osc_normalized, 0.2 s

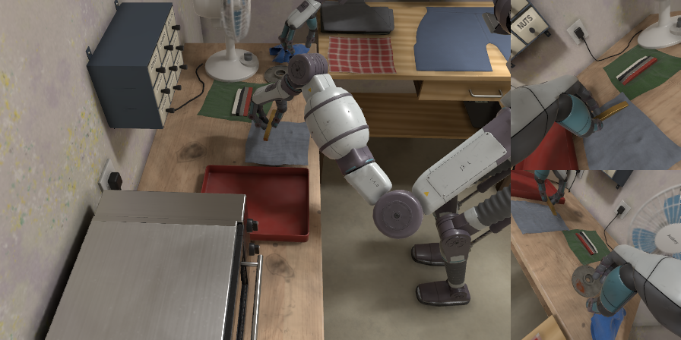R 662 -380 934, 0 -1 -100, 89 45 -1, 47, tips 21 24 153, 30 92 155, 6 92 155. L 750 17 915, -1 1 -100, -99 16 2, 9, tips 22 -44 153, 30 -73 154, 6 -73 154. Base. Camera 677 1075 1855, 8 -67 -74, -100 -7 -4

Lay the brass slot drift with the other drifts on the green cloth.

[0.000, 0.000, 0.000, 0.000, 0.000, 0.000, 0.21, 0.000, 0.000, 0.000, 0.000, 0.000, 0.000, 0.000, 0.000, 0.000, 0.112, -0.240, -0.017, -0.007, 0.003, 0.037, 1.00, 0.000, 0.000, 0.000, 0.000, 0.000, 0.000, 0.000, 0.000, 0.000, 0.000, 0.000, 0.000]
